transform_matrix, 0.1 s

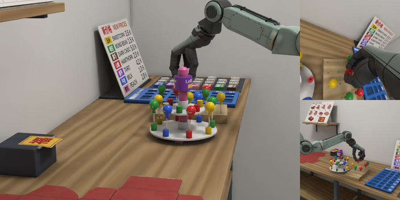R 688 -289 987, 0 0 -100, 88 -47 0, 19, tips 20 38 148, 30 76 149, 8 77 149, -13 52 68. Base. Camera 317 1330 1324, 28 -93 -24, -96 -29 -2
matrix: 0.472 0.882 -0.001 0.688 0.882 -0.472 0.001 -0.289 0.000 -0.002 -1.000 0.987; gripper: 0.019; thumb: 0.020 0.038 0.148; index: 0.030 0.076 0.149; middle: 0.008 0.077 0.149; ring: -0.013 0.052 0.068
base: 0.000 0.000 0.000

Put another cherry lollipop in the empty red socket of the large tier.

matrix: 0.361 0.933 -0.002 0.714 0.933 -0.361 0.001 -0.259 0.000 -0.002 -1.000 0.995; gripper: 0.004; thumb: 0.021 0.051 0.144; index: 0.029 0.070 0.148; middle: 0.008 0.070 0.146
